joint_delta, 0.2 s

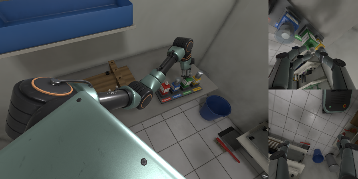R joints -6 77 124 76 -92 -57, 376 -404 183, 0 0 -100, 0 100 0, 126, tips 0 -75 146, 12 74 147, -12 74 147. L joints 44 -7 67 12 -88 -162, 706 100 165, 36 -32 -87, 92 25 29, 17, tips 0 14 145, 12 -26 147, -12 -14 144. Torso joints 741. Base. Head 40 55. Camera 110 44 691, 44 37 -82, 64 -77 0

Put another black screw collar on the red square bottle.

R502497500498497500500i500500500m500500500 L488519547504475501521t500514500i500494499m500489502 B500500500 E499500
